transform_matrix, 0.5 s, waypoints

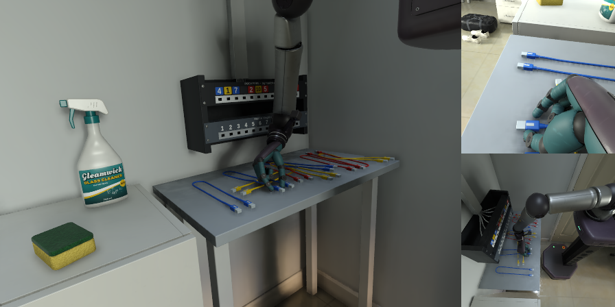R 442 131 794, -51 10 -85, 21 98 -1, 10, tips 16 29 124, 16 64 126, 6 43 74, -10 40 66, -21 39 60. Base. Camera -43 588 1031, 82 -53 -20, -56 -83 -8
matrix: -0.836 0.207 -0.509 0.442 0.179 0.978 0.103 0.131 0.519 -0.005 -0.855 0.794; gripper: 0.010; thumb: 0.016 0.029 0.124; index: 0.016 0.064 0.126; middle: 0.006 0.043 0.074; ring: -0.010 0.040 0.066; little: -0.021 0.039 0.060
base: 0.000 0.000 0.000

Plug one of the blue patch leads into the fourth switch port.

matrix: -0.835 0.208 -0.509 0.440 0.184 0.978 0.098 0.129 0.519 -0.012 -0.855 0.790; gripper: 0.000; thumb: 0.015 0.037 0.124; index: 0.016 0.055 0.126; middle: 0.006 0.043 0.073; ring: -0.010 0.040 0.065; little: -0.021 0.039 0.059
